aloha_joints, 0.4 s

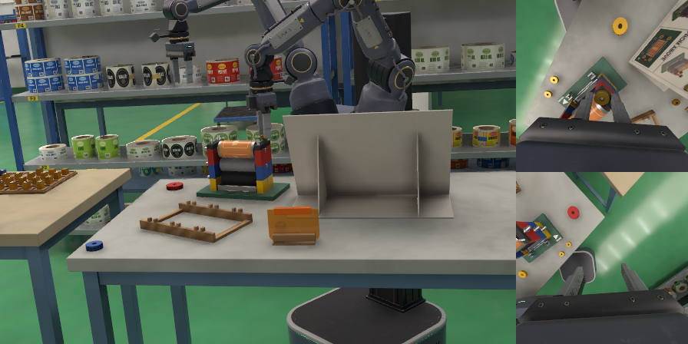R joints 33 13 24 90 -26 76 -4, 428 -374 322, 0 0 -100, 0 -100 0, 70. L joints -7 43 30 104 -45 58 -136, 412 21 181, 0 0 -100, 33 94 0, 34. Torso joints 595. Base. Camera 1567 1494 565, -58 -77 -26, -78 62 -8
[-0.118, 0.750, 0.528, 1.818, -0.785, 1.016, -2.377, 0.31, 0.584, 0.224, 0.427, 1.573, -0.452, 1.324, -0.066, 0.64, 0.595, 0.000, 0.000, 0.000]

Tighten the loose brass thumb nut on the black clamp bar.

[-0.168, 0.737, 0.456, 1.814, -0.741, 0.989, -2.091, 0.37, 0.584, 0.224, 0.427, 1.574, -0.452, 1.324, -0.066, 0.64, 0.595, 0.000, 0.000, 0.000]
